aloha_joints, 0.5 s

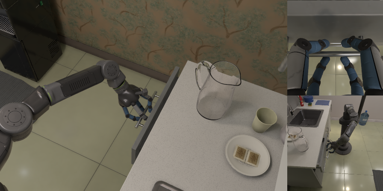R joints 136 -84 108 42 -146 -68 30, 717 122 35, 32 -56 -77, -88 12 -45, 40, tips 0 -27 147, 29 0 147, 0 29 147, -29 0 147. Camera 313 -392 1074, 36 46 -81, 82 -57 4
[2.372, -1.471, 1.890, 0.738, -2.552, -1.179, 0.516, 0.27, 0.000, -0.027, 0.147, 0.029, 0.000, 0.147, 0.000, 0.029, 0.147, -0.029, 0.000, 0.147]

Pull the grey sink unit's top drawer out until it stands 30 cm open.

[2.385, -1.461, 1.938, 0.737, -2.601, -1.159, 0.530, 0.15, 0.000, -0.018, 0.147, 0.019, 0.000, 0.147, 0.000, 0.019, 0.147, -0.019, 0.000, 0.147]
